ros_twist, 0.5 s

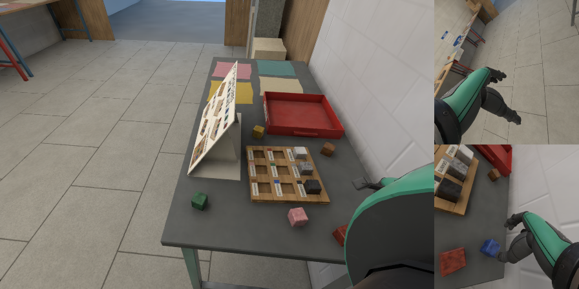R 148 -567 94, -17 -14 -98, 63 -78 0, 66, tips 15 6 124, 23 87 126, 6 87 125, -10 40 66, -22 39 59. L 430 443 352, 0 0 -100, -100 0 0, 96, tips 15 12 123, 21 -106 124, 4 -106 125, -13 -107 122, -28 -104 102. Base. Head -25 42. Camera 89 -36 593, 65 -31 -69, -42 -91 1

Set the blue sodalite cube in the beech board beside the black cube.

right_twist: {linear: {x: -0.035, y: -0.005, z: -0.036}, angular: {x: -0.03, y: 0.07, z: -0.14}}
right_gripper: {position: 0.066}
right_thumb: {thumb_x: 0.000, thumb_y: 0.000, thumb_z: 0.000}
right_index: {index_x: 0.000, index_y: 0.000, index_z: 0.000}
right_middle: {middle_x: 0.000, middle_y: 0.000, middle_z: 0.000}
right_ring: {ring_x: 0.000, ring_y: 0.000, ring_z: 0.000}
right_little: {little_x: 0.000, little_y: 0.000, little_z: 0.000}
left_twist: {linear: {x: 0.000, y: 0.000, z: 0.000}, angular: {x: 0.00, y: 0.00, z: 0.00}}
left_gripper: {position: 0.096}
left_thumb: {thumb_x: 0.000, thumb_y: 0.000, thumb_z: 0.000}
left_index: {index_x: 0.000, index_y: 0.000, index_z: 0.000}
left_middle: {middle_x: 0.000, middle_y: 0.000, middle_z: 0.000}
left_ring: {ring_x: 0.000, ring_y: 0.000, ring_z: 0.000}
left_little: {little_x: 0.000, little_y: 0.000, little_z: 0.000}
cmd_vel: {linear: {x: 0.000, y: 0.000}, angular: {z: 0.000}}
head: {pan: 0.00, tilt: 0.00}
